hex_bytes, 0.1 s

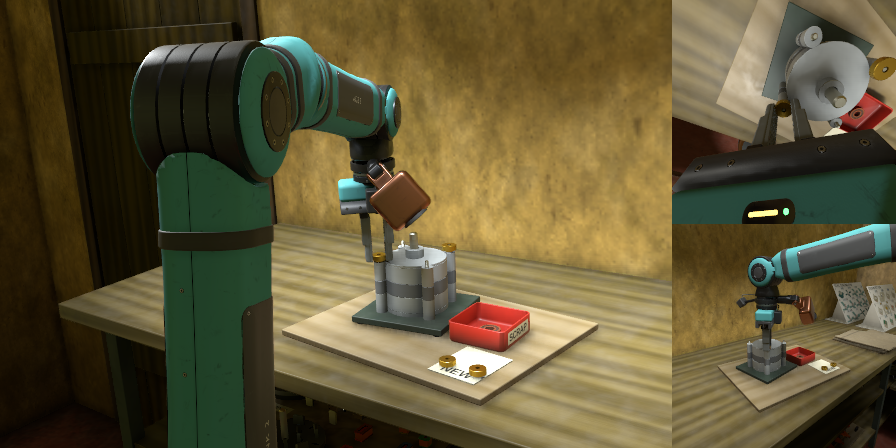R 41 385 1222, 1 100 0, 100 -1 3, 20. Camera 509, -2 26 96, 100 7 0

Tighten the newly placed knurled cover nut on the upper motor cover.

800800800800800800FFF
